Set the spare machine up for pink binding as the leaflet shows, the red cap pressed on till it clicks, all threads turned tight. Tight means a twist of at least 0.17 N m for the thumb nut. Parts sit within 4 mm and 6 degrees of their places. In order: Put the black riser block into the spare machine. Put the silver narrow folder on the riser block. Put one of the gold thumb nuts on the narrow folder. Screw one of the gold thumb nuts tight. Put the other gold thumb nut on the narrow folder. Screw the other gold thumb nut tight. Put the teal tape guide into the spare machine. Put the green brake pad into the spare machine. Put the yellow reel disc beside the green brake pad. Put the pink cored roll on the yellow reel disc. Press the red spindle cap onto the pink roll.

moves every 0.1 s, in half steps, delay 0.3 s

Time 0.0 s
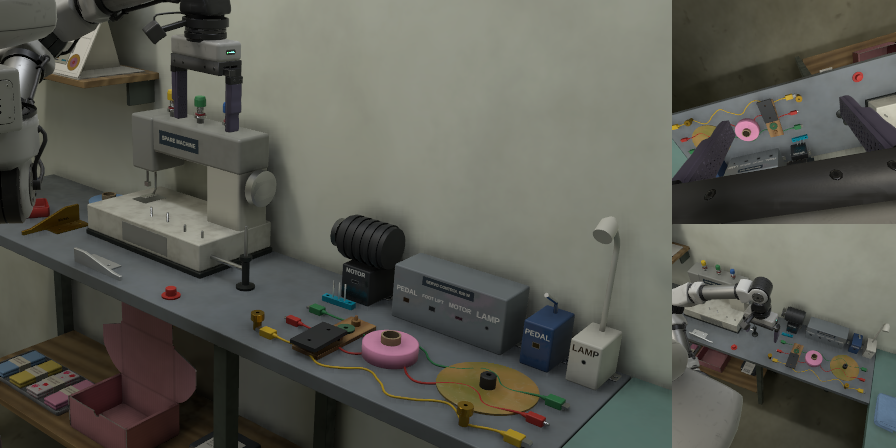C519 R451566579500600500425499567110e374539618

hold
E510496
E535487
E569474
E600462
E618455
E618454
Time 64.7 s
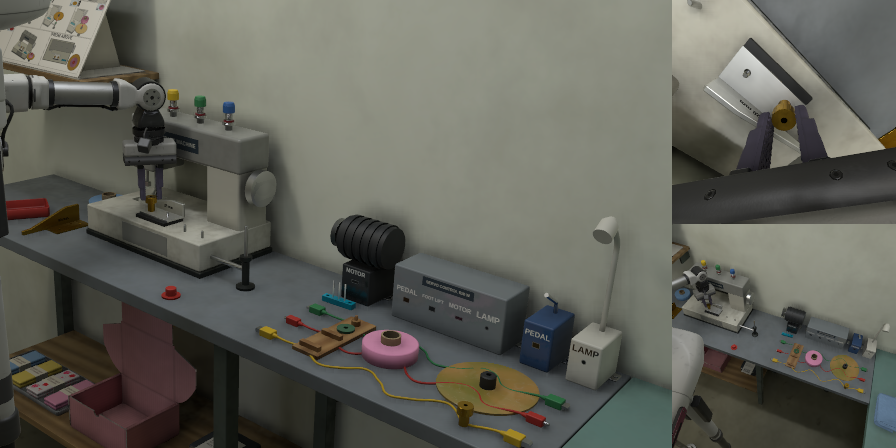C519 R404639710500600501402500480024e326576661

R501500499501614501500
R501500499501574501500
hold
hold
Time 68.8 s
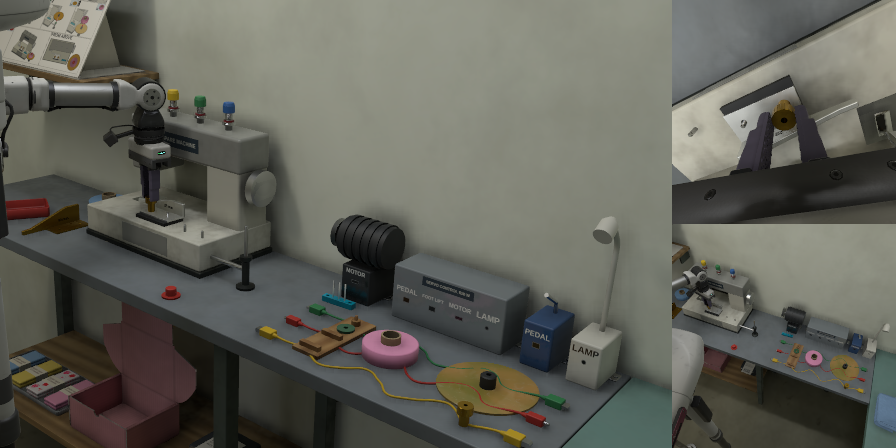C519 R403639710500600501437499578024e326577661

hold
R500496500500498500500
R500480500
R501462496
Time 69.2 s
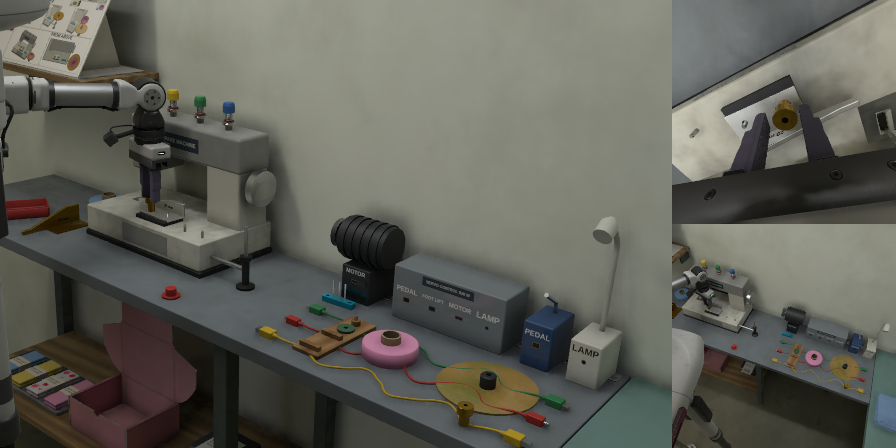C519 R404639710500600501439499579039e326577661

R511452469500494500500
R525450440500490500500
R545466416500486500500
R561488403500486500503
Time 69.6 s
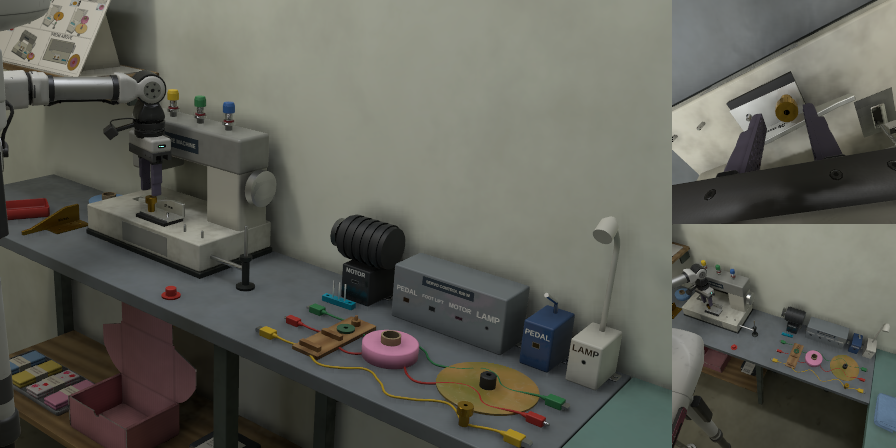C519 R404634709500600501437499578040e326575661

R572506400499488499500e531502511
R576516401499488499500e544508515
R578520405499488499500e554508516
R579522407500490500500e562506516
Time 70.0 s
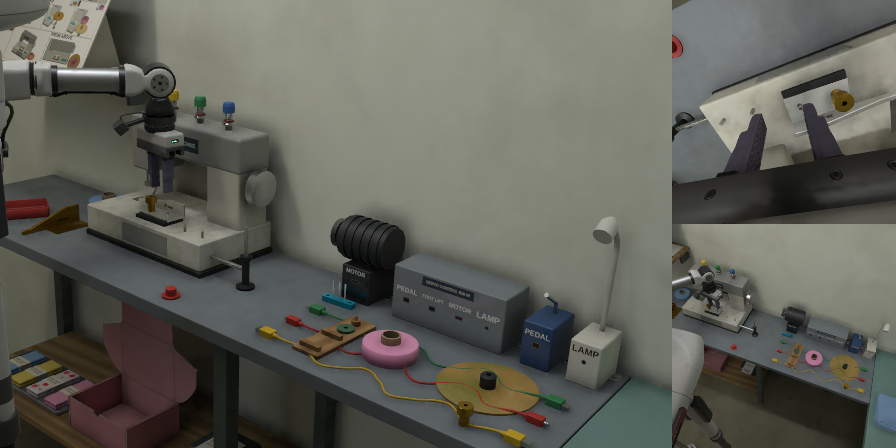C519 R414628691500600501430499572040e327570661

R581524408499490501500
R584526411497490500500
R584526414499492499500
R585524415500492500503
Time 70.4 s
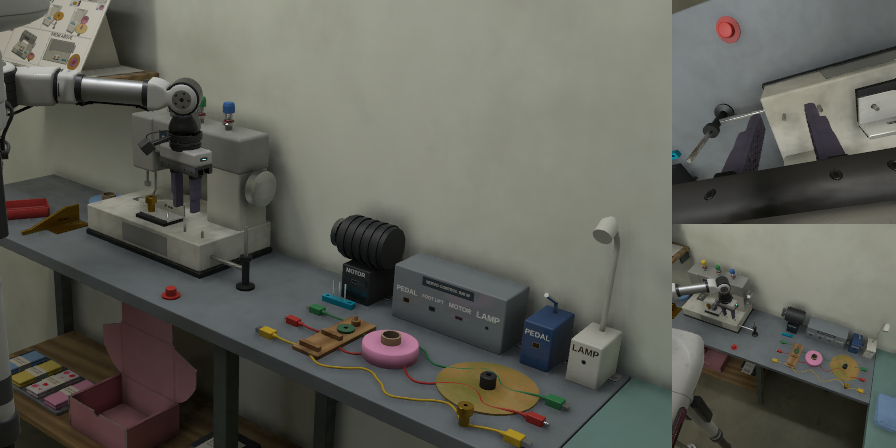C519 R431633671500600502425499566043e338572664

R586524417500492500500
R588524415499494499500
R589524417499494499500
R589522419500494500500
